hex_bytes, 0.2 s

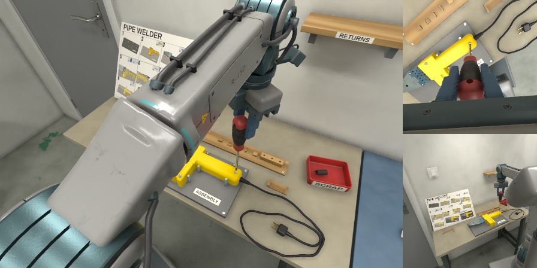R 83 341 327, 0 100 0, 49 0 -87, 31. Camera 567, -2 74 67, 100 3 0

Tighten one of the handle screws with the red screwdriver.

7F77FD7FF800800800CDA
